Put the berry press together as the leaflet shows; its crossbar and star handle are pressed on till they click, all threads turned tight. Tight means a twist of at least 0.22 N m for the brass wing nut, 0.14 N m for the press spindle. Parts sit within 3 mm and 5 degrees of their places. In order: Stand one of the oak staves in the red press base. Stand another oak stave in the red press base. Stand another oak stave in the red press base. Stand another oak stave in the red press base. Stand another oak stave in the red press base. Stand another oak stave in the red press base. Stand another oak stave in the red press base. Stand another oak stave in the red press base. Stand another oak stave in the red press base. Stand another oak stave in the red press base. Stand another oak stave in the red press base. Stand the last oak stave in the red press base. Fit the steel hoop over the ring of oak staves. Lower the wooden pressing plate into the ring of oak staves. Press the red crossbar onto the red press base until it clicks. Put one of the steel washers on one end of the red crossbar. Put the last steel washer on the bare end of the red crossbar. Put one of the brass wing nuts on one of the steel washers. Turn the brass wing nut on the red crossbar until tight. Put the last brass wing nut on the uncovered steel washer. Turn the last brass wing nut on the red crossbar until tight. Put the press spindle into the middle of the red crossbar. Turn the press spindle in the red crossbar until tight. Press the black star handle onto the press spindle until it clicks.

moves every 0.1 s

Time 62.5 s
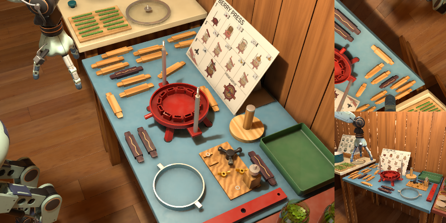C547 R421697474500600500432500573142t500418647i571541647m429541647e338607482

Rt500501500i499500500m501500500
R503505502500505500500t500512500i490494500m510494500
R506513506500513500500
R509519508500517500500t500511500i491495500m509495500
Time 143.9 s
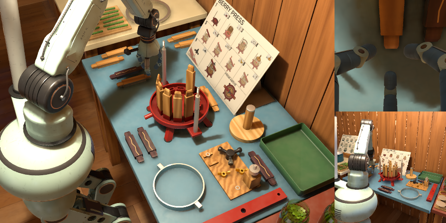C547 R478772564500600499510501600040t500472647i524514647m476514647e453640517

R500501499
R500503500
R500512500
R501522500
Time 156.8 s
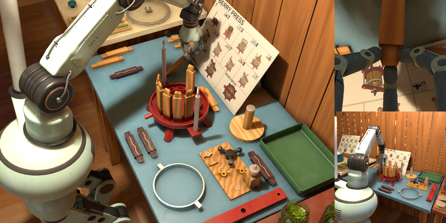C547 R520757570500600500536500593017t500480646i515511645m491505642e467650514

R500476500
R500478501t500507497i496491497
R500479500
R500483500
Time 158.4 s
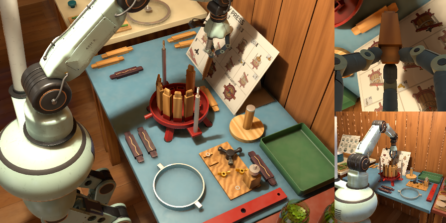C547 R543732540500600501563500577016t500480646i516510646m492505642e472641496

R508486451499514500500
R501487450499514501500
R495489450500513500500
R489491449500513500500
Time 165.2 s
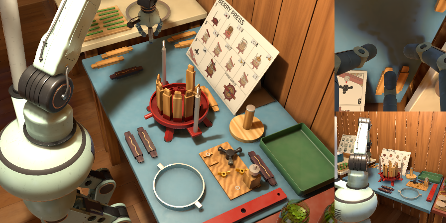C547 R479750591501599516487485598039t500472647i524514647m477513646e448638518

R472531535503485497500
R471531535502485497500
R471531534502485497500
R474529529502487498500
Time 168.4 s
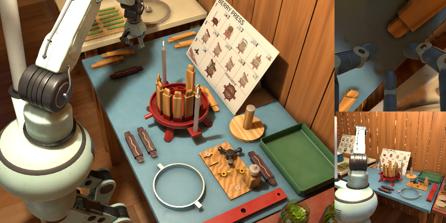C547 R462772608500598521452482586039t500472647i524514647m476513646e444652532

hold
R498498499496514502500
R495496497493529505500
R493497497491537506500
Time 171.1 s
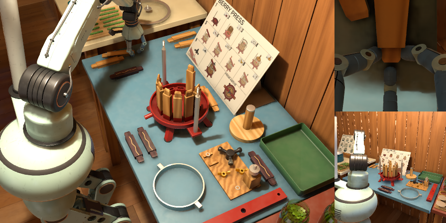C547 R458781604500600500532500595024t500481647i519511647m484509646e442662539

hold
R500498500t500508497i491493496
R500488500i492491496
R500477500
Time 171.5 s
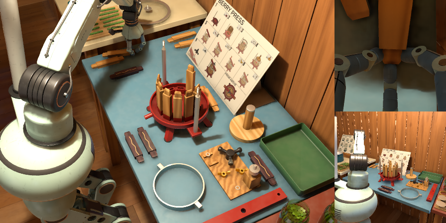C547 R458779605500600500532500595017t500483646i517513646m491505643e442661539

R499469500i492490496
R500465500
R500464499
R500465500i493490495
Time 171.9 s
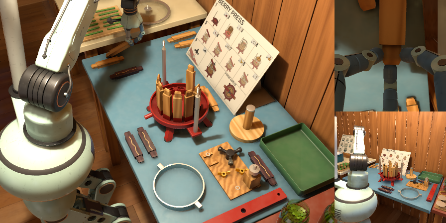C547 R458764604500600500532500595017t500482646i517512647m491505643e440652534

R500469500
R500472500i494489495
R500475500
R500478500
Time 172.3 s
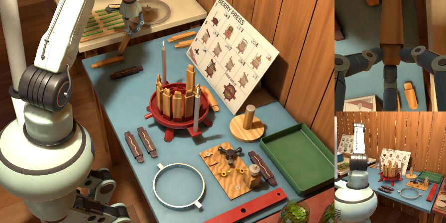C547 R458752604500600500532500595016t500482646i517512646m492505643e439646530

R500478500
R500480500
R500487500
hold
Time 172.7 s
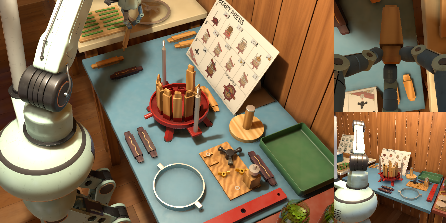C547 R458744604500600500532500595016t500482646i518511646m492505643e438643528

hold
hold
R501491489500503500500t500508496m502499499
R503482475500505500500i492490495
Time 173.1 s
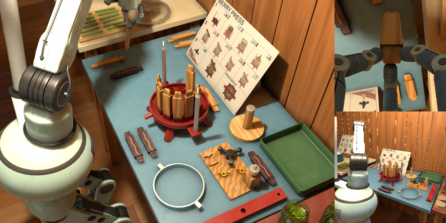C547 R458743603500600500534500594016t500482646i518510646m492505643e438641526

R506479463500508500500
R508481455500510500500
R510482452500511500500
R511482452499511501500
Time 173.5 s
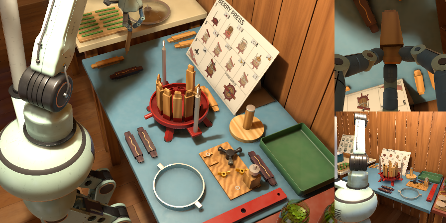C547 R462734584500600501546499589014t500483646i518510646m494504642e438627511

R513482452499511501500
R515482452499511500500
R516482453499511500500
R518482454499511500500
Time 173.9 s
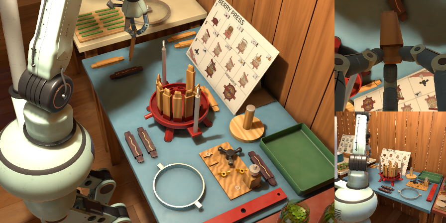C547 R468726563500600501560499580014t500483646i518510646m494504642e437617495

R520481455499511500500
R522481455499512500500
R524482456499512500500
R525483458499511500500
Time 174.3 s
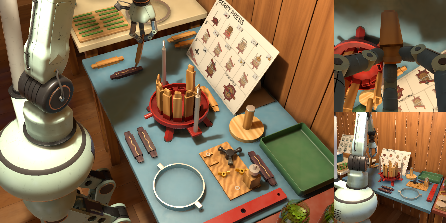C547 R476719546500600501572499569014t500483646i518510646m494504642e434612481

R527483458498511500500
R528484459499511500500
R530484460499511500500
R532486461499511500500
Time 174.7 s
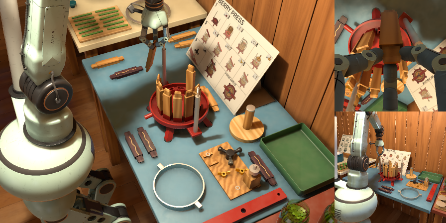C547 R490711526500600501584500555015t500482646i518511646m494504642e431610473

R532495464499511500500
R528507470499509499500
R518526482499505499500
R507541494
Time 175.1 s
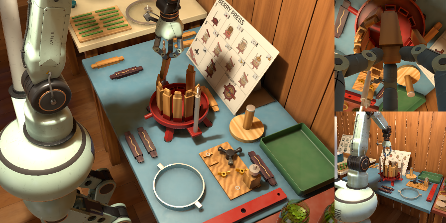C547 R501714513500600501590500543015t500482646i518511646m494504642e434610473

R501539500
R500528501
R500514500
hold
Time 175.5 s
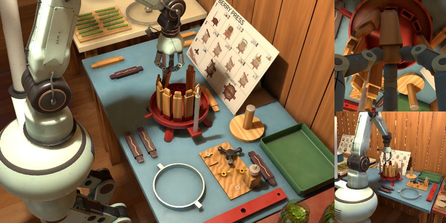C547 R501727513500600500590500543015t500482646i518511646m494504642e440613476

hold
hold
R501501501
R501503502
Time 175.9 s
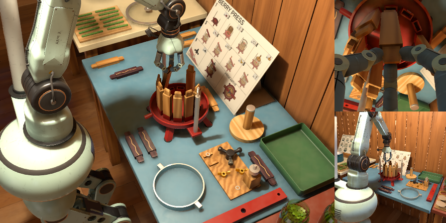C547 R501727513500600500590500543015t500482646i518511646m494504642e440613476

R501503502
R501503502
R500504502
R499505501
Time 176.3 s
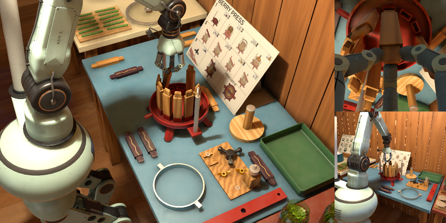C547 R502729514500600500590500543015t500482646i518511646m494504642e441613477

R499505500
R498504501500501500500
R493503504500502499500
R487501506501503499500
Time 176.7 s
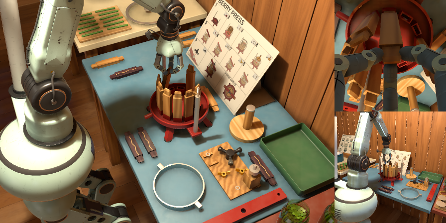C547 R500730515501600500591499542015t500482646i518511646m494504642e441614477

R490500504
hold
hold
R495507503500502500500t500506498i493492497
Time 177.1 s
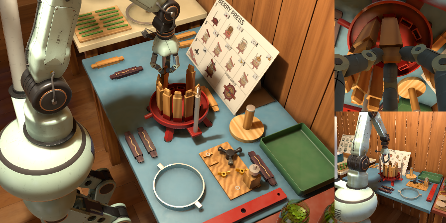C547 R498730516501600501591499541015t500482646i518511646m494504642e440613477

R490513505500503500500t500502499i498497499
R493509503t500499500i501500500m499501500
R498503501t500497500i503501500m497502501
Rt500496500i503502500m496503501
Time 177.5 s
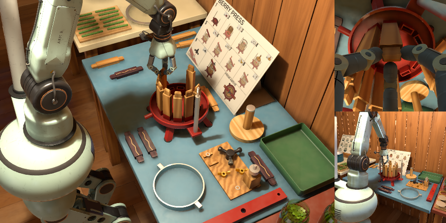C547 R495734517501600501592499538018t500480646i520512647m493504642e440613478

Rm496502500
Rm496502500
Rt500498500i499499500m492504502
R500497500t500495500i502501499m488506503
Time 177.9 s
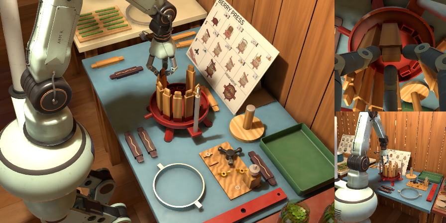C547 R495734517501600501592499538026t500477646i522513647m488507643e441613478

R498480501m489506503
R495466504500498500500m492505503
R482473515500492500500t500498500i502501500
R469491526500486500500
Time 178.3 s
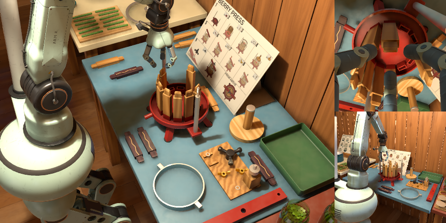C547 R491724520501600501590498543039t500473646i524514646m477513646e434611475

R464510532500484500500
R465522534500484500500m499500500
R467528534500484501500
R469529536500484501500
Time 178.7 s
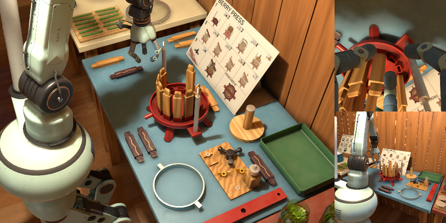C547 R476731534502600500577499564040t500472646i524514646m476514647e434612480

R471529538500484501500
R472529539500483501500
R474529540501483501500
R475529541501484501500
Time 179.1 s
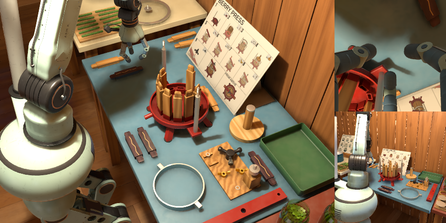C547 R463744551501600500559500581040t500472646i524514646m476514647e438618495

R477529542501484500500
R479529543501484500500
R481529545501483501500
R483529545500483501500
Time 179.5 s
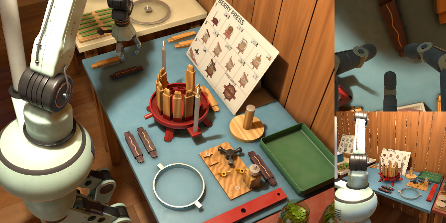C547 R454756570500600500537500593040t500472646i524514646m476514647e439628513

R485529546501484500500
R487528546501485500500
R490526541501486500500
R493523533501489500500
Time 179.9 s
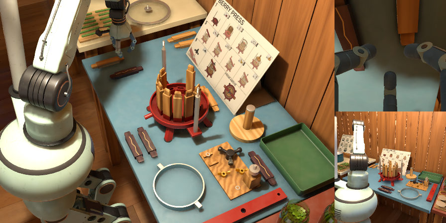C547 R447768589500600499515501599040t500472646i524514646m476514647e437643529

R497514519501494500500
R499505507
hold
hold
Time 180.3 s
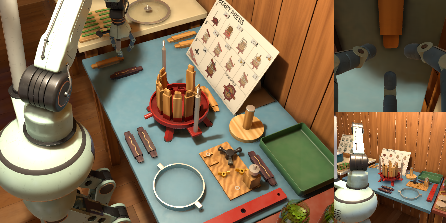C547 R446772594500600500510500600040t500472646i524514646m476514647e437647532

R501513500
R501524500
R500524500
R500516500
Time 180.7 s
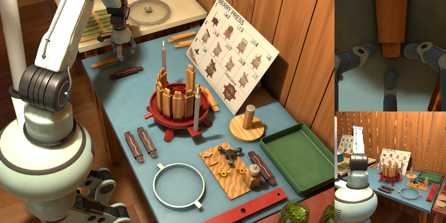C547 R447780594500600500510500600040t500472646i524514646m476514647e437652535

R500508500
hold
hold
Rt500505500i496497500m505497500
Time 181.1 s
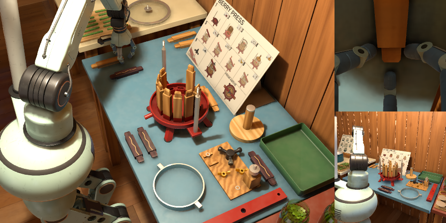C547 R447782594500600500510500600040t500472646i524514646m476514647e438653536

Rt500511500i491494500m509495500
Rt500504500i498498500m502499500
Rt500504499i495497498m506497498
Rt500506497i491495496m509495496
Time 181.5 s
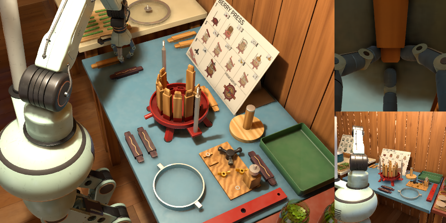C547 R447781594500600500510500600028t500478646i520511646m481511646e438653536

Ri490494496m511494496
R500498500i492495497
R500489500t500506498i494494497
R500478500
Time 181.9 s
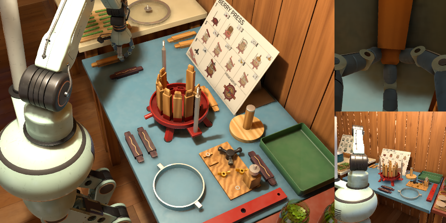C547 R447778594500600500510500600017t500480646i516511645m491505643e437652535

R500469500m501500500
R500464500i495493498
R500464500
R500465500i495492497m501499499
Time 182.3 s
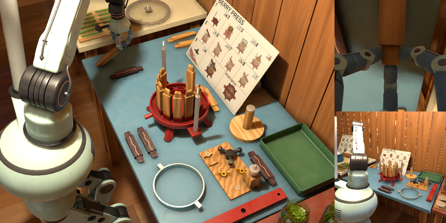C547 R447763594500600500510500600017t500481646i516511646m491506643e436643529

R500468500
R500471500
R500475500
R500478500
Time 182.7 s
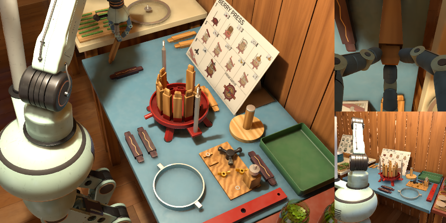C547 R447752594500600500510500600017t500480646i516511646m492505642e435637524

R500478500i496491496
R500480500
R500488500
R500496500
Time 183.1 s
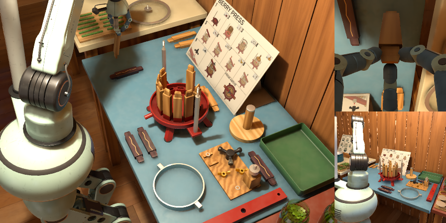C547 R447744594500600500510500600017t500480646i517510645m492505642e434633521

hold
hold
R500490488500504500500t500507497i494491496
R500479474500509500500m501499499
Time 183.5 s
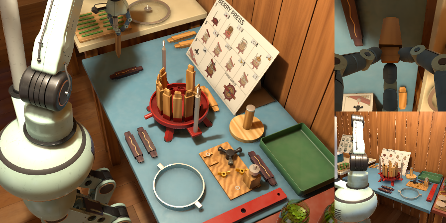C547 R447741590500600500514500599017t500480646i517510645m492505642e434632519

R502474461500514500500i493491496
R504476453500518501500
R507476450499521501500
R509476451499521500500
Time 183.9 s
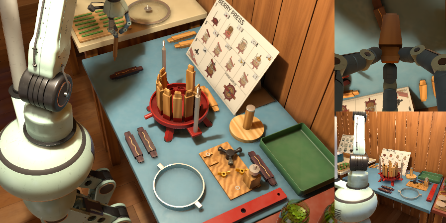C547 R449730570500600501541499591016t500480646i517510646m492504641e432619502

R513475453499521500500
R516475454499522500500
R520474455499523500500
R523473457499522500500
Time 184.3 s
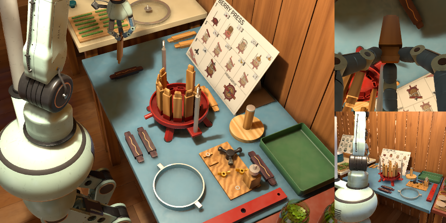C547 R455720553500600501565499576016t500480646i517510646m492504641e429611482

R526473460499522501500
R530473461499523500500
R534474465499523500500
R537474468499523500500t500508497i494490496
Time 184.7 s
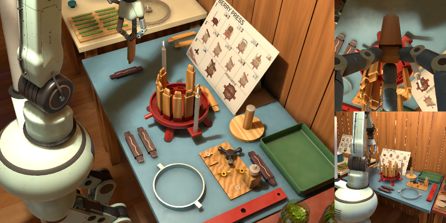C547 R470707534499600501589500545016t500480646i517510646m492504641e425608469

R540474471498522500500
R542474473498522500500
R544476476499521499500
R545479479499520499500
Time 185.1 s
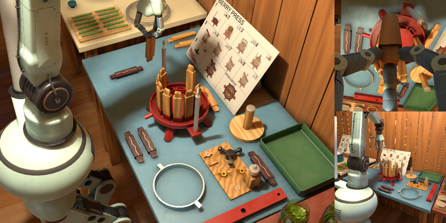C547 R486697524499600501598500518016t500480646i517510646m492504641e424608468

R546491482499520500500
R542509486499517499500
R530531492499511499500
R515547496500505499500
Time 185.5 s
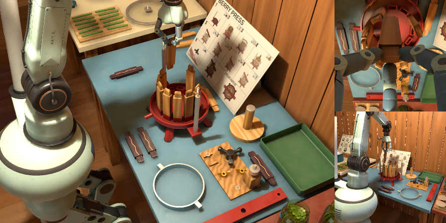C547 R504704518499600500600501493016t500480646i517510646m492504641e433610473

R505554499500502499500
R501553500
R501542500
R501529500
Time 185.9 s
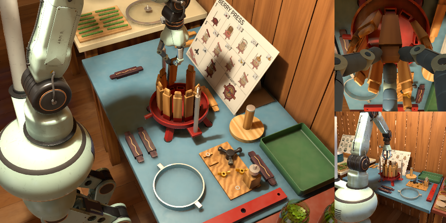C547 R504724517500600500600500492016t500480646i517510646m492504641e441614478

R499515499
R499505500
R500500500
hold
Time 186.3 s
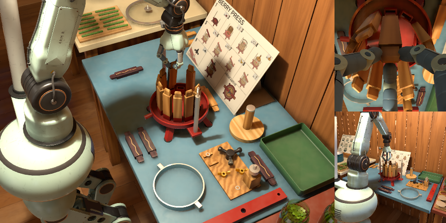C547 R504726517500600500600500492016t500480646i517510646m492504641e443614479

hold
hold
R500501500
R499501501
R499502502
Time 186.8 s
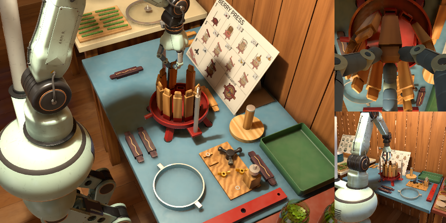C547 R504727518500600500600500492016t500480646i517510646m492504641e443614479

R499502502
R500502502
R500502502
R499503501
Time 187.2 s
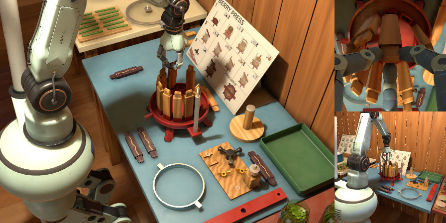C547 R504728519500600500600500492016t500480646i517510646m492504641e444615479

R499505500
R500505500
R500504501
R498503506500501500500
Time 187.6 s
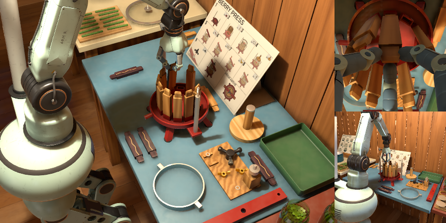C547 R504730519500600500600500492016t500480646i517510646m492504641e444615480

R496502509
R497501507500501500500
hold
hold
hold
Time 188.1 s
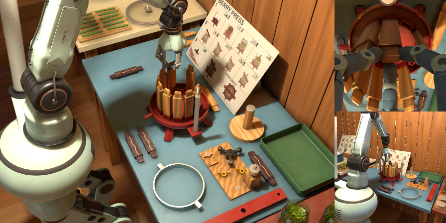C547 R503730521500600500600500491016t500480646i517510646m492504641e445616481

R498507503t500504498i497495498
R497513506t500499500i499500500
R498510505500501501500t500498500i502501500m498501500
Rt500497500i503501500m497502500
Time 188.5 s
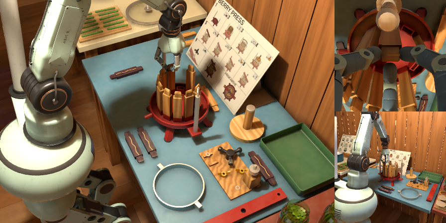C547 R502734523500600500600500491018t500479646i518511646m492504641e446617483

R500500500500500500500i503501500
hold
Rm495503502
Rt500499500m493504503
